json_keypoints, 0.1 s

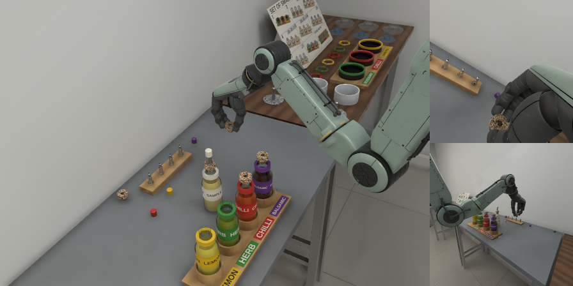R 616 -34 160, 2 0 -100, 100 1 2, 21, tips 20 35 149, 31 75 150, 8 76 150, -13 51 67. Base. Camera -27 702 810, 56 -58 -59, -75 -66 -6
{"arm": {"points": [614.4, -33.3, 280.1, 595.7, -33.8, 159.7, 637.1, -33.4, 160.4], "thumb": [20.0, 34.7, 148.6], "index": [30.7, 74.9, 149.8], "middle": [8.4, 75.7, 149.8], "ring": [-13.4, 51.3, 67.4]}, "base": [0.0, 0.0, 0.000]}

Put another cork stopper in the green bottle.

{"arm": {"points": [578.0, 0.6, 299.0, 564.4, -0.8, 179.0, 591.4, 1.1, 179.0], "thumb": [21.1, 52.4, 143.7], "index": [29.4, 67.1, 147.6], "middle": [7.7, 66.8, 146.9], "ring": [-13.3, 50.5, 67.9]}, "base": [-0.1, 0.0, 0.000]}
